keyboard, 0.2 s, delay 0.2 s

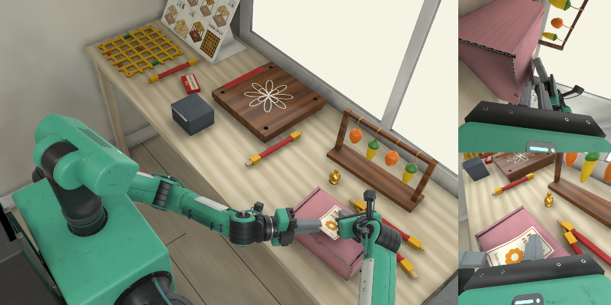R 325 1058 706, -19 63 75, 97 -1 24, 0. L 238 1044 658, 98 14 14, 13 -99 11, 13. Base. Camera 1894, 0 75 67, 100 0 0

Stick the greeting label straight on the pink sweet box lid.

L> a20 r13 s3 i3 e1 j2
